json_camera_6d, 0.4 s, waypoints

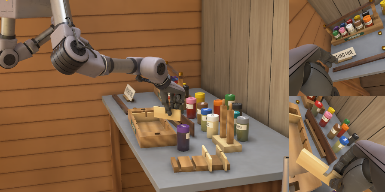R 103 60 1606, 8 96 26, 63 -26 74, 2, tips 15 38 123, 21 54 125, 5 54 125, -12 43 56, -28 40 51. L -316 -191 2148, 3 97 24, -81 16 -56, 96, tips 15 12 123, 26 -105 124, 5 -106 125, -16 -106 122, -40 -102 103. Base. Camera 588, -3 -97 -24
{"right": {"position": [0.103, 0.060, 1.606], "rotation": [-0.776, -0.101, 0.623, 0.625, -0.256, 0.737], "gripper": 0.002, "thumb": [0.015, 0.038, 0.123], "index": [0.021, 0.054, 0.125], "middle": [0.005, 0.054, 0.125], "ring": [-0.012, 0.043, 0.056], "little": [-0.028, 0.040, 0.051]}, "left": {"position": [-0.316, -0.191, 2.148], "rotation": [0.587, 0.182, -0.789, -0.809, 0.163, -0.564], "gripper": 0.096, "thumb": [0.015, 0.012, 0.123], "index": [0.026, -0.105, 0.124], "middle": [0.005, -0.106, 0.125], "ring": [-0.016, -0.106, 0.122], "little": [-0.040, -0.102, 0.103]}, "base": [0.000, 0.000, 0.000]}

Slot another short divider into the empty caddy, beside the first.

{"right": {"position": [0.072, 0.052, 1.725], "rotation": [-0.968, 0.001, 0.251, 0.240, -0.289, 0.927], "gripper": 0.000, "thumb": [0.019, 0.069, 0.107], "index": [0.019, 0.035, 0.116], "middle": [0.005, 0.038, 0.116], "ring": [-0.012, 0.043, 0.056], "little": [-0.028, 0.040, 0.051]}, "left": {"position": [-0.316, -0.191, 2.148], "rotation": [0.587, 0.180, -0.789, -0.809, 0.163, -0.564], "gripper": 0.096, "thumb": [0.015, 0.012, 0.123], "index": [0.026, -0.105, 0.124], "middle": [0.005, -0.106, 0.125], "ring": [-0.016, -0.106, 0.122], "little": [-0.040, -0.102, 0.103]}, "base": [0.000, 0.000, 0.000]}
